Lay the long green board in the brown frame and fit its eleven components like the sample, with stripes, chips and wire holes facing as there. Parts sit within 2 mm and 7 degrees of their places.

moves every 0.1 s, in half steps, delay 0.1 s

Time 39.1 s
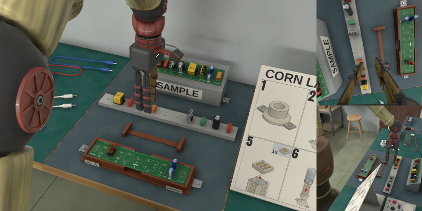C539 R495646440500600498460498409038e477520355

R490508534502490500500
R496508514
R500506502
R500500498
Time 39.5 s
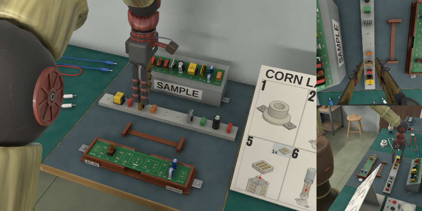C539 R493648447500600499466499406038e477524359

hold
hold
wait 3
R502504496
R502514496
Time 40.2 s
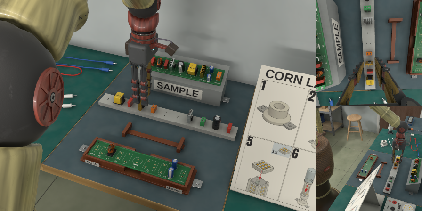C539 R493649447500600499466499406038e477524359

R502518496
R500512496
R500504496
hold
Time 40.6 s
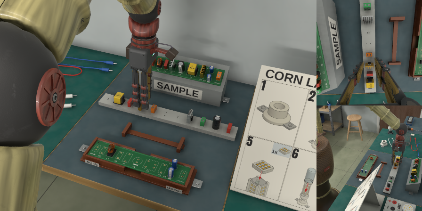C539 R494653447500600499465499406038e477526360

hold
R500496498500500500487
Re504504512
hold
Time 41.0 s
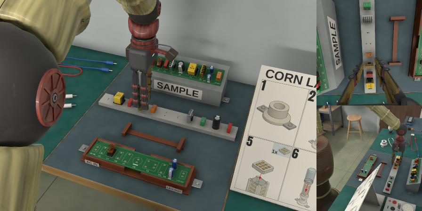C539 R494653447500600499465499406038e477526360

hold
hold
hold
hold
hold
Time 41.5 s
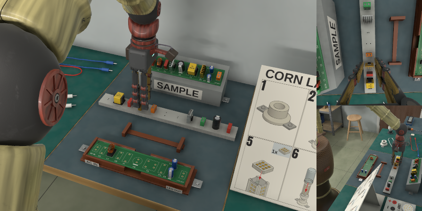C539 R493653447500600499466499406034e477525360

hold
hold
hold
hold
R500486496
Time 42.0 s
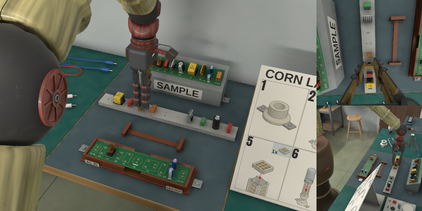C539 R494653447500600499466499406029e477525360

R502472494
R502450488502506500500
R504440476500516502500
R508448454500548502500
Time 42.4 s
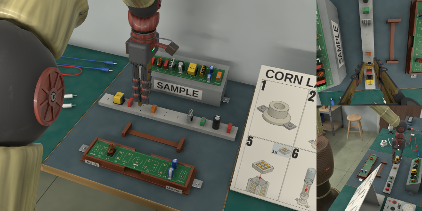C539 R494644445500600500460500408029e477519356

R512468438500582502500
R514486434498600500500
R514492436498604500500
R512496438498604500500
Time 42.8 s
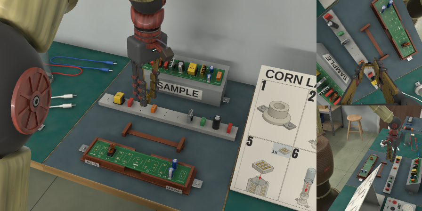C539 R497640432500600500411500454029e477511347

R512496440500604502500
R512496440500606502500
R512496438498606500500
R512496438498604500500
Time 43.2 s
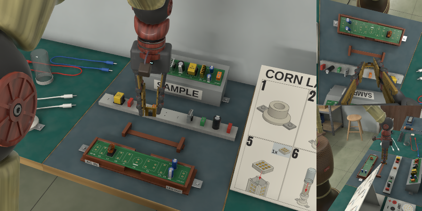C539 R499640419500600500405500531029e478505339

R512496440500604502500
R512496440500606502500
R512498438498606500500
R512496440498606500500
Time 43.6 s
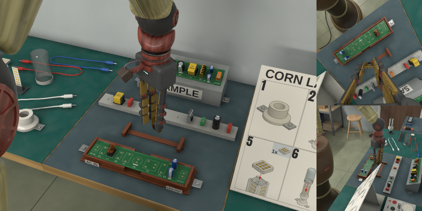C539 R502640406500600500455500589029e479500332

R512498438500604500500
R512504432500598500500
R514510428500586502500
R512520444500554502500e512496494
